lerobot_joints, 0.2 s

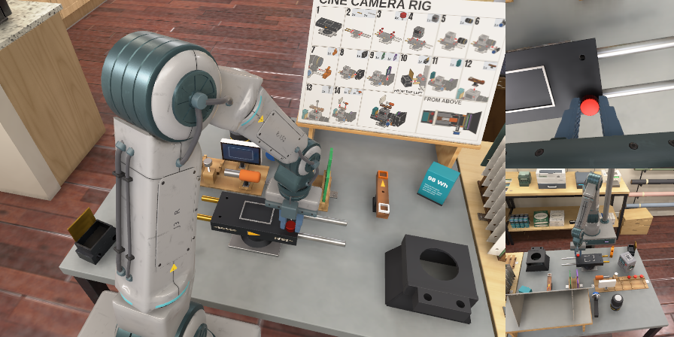R joints 5 14 -22 130 8 37 -29, 392 -151 111, 0 0 -100, -7 -100 0, 23. Torso joints 579. Base. Camera -112 -196 795, 68 18 -71, 23 -97 -2
{"j1.pos": 4.9, "j2.pos": 14.0, "j3.pos": -21.5, "j4.pos": 129.9, "j5.pos": 8.5, "j6.pos": 37.4, "j7.pos": -28.8, "grip.pos": 21, "t1.pos": 579.4, "forward.pos": 0.0, "left.pos": 0.0, "turn_left.pos": 0.0}

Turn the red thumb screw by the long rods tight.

{"j1.pos": -0.4, "j2.pos": 14.5, "j3.pos": -27.5, "j4.pos": 130.0, "j5.pos": 11.0, "j6.pos": 37.5, "j7.pos": 0.3, "grip.pos": 0, "t1.pos": 579.4, "forward.pos": 0.0, "left.pos": 0.0, "turn_left.pos": 0.0}
